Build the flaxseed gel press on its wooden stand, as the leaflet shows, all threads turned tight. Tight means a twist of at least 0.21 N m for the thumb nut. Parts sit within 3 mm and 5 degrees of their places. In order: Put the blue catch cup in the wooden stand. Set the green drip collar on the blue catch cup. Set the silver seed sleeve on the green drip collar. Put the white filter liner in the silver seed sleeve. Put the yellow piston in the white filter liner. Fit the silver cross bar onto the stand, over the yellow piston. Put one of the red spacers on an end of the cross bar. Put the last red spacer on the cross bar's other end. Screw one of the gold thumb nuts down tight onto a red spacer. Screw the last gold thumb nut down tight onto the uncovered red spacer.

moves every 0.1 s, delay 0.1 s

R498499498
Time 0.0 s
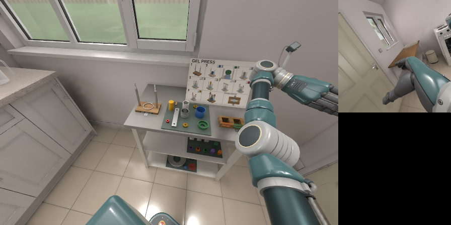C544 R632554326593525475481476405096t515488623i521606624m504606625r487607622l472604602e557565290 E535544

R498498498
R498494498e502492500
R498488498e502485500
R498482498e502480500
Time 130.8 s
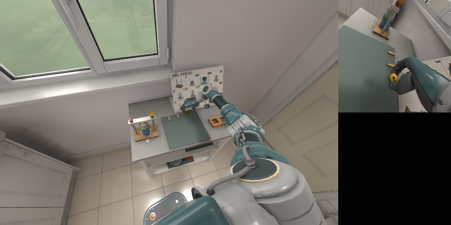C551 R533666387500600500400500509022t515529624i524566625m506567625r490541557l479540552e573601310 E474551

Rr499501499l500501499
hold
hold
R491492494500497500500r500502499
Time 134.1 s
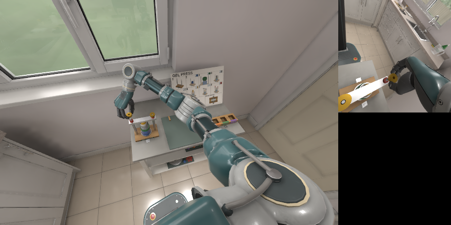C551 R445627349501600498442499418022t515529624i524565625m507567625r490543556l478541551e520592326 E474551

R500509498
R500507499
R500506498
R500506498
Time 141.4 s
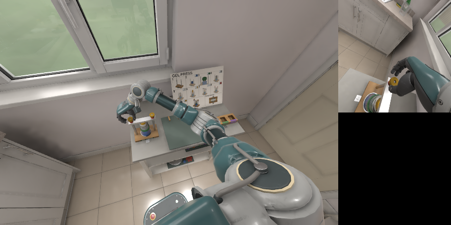C551 R444633342501600498401500487028t514524625i523567626m506567626r490541566l479539560e539606318 E474551

R515500508t502502500
R508500530
R497501539t499500500
R489502535m498492498
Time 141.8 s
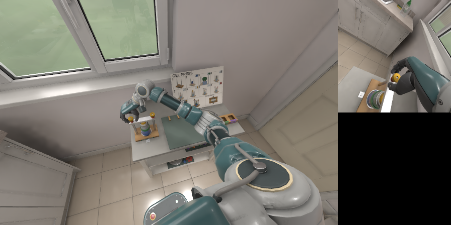C551 R446634354501600497401500486031t515526625i525574626m507570626r490541566l479539560e539604321 E474551

R485502519i498494499m499493498
R486499491m500499499
R491497468i500499500
R502498459m500501500
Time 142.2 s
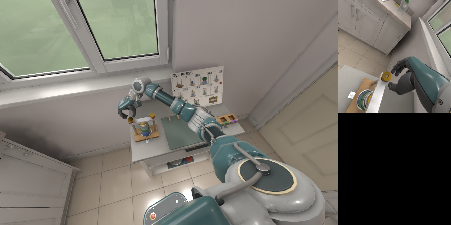C551 R442634350501600498401501487029t510523625i523568625m506567625r490541566l479539560e535604320 E474551

R511499462t505503500
R515500482t507507499
R515500508t502502500
R508501529
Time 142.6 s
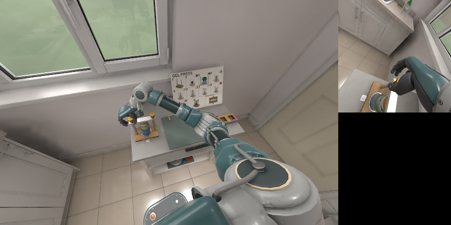C551 R447634344501600498401500487027t516526624i524568625m506568625r490541566l479539560e542606319 E474551

R497501539t499500500
R489502536
R485501520m499493499
R486499491i499496499m500499500
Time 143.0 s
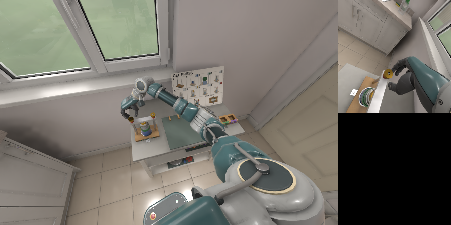C551 R444634356501600497401500487027t515526624i524568626m506568625r490541566l479539560e534602321 E474551

R491498468i500499500
R502498459
R511499462t505503500
R515500482t506507499
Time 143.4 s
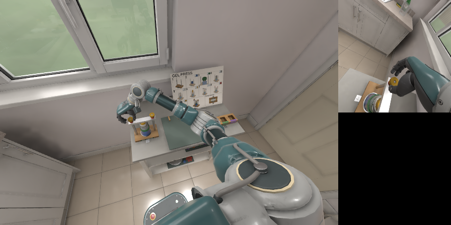C551 R444634342501600498401500487028t514524625i524568626m506568625r490541566l479539560e539606318 E474551

R515500508t502502500
R508501529
R498501536t499500500
R494501520
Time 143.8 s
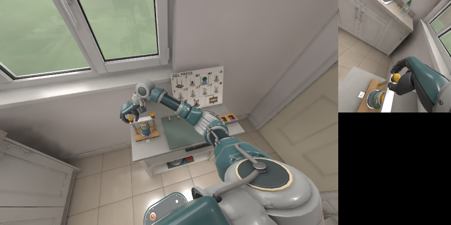C551 R447634352500600497401500486031t515526624i525573626m507570626r490541566l479539560e539604321 E474551

R493501495m499492498
R496500487i498494499m500498500
R498499492i499495499
Rm501500500
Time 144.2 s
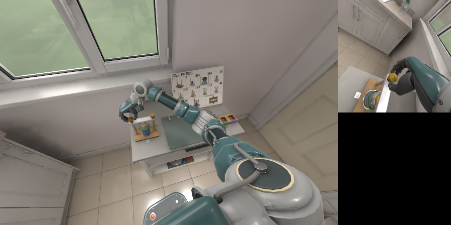C551 R445634349501600498401500487027t515526624i524568626m506568626r490541566l479539560e538605319 E474551

Rm500499499
R498499498
R492499498i500498499
R488499494i500499500
